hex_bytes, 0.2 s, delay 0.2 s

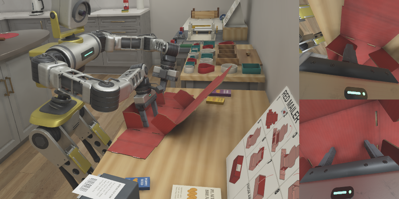R -23 554 1066, 19 98 -9, -42 0 -91, 89. L 26 509 1224, -26 93 -24, 90 15 -41, 0. Base. Camera 570, -2 40 92, 100 5 0

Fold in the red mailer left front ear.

8008008008008008002FB7607338C57FC77F802FF9800800800
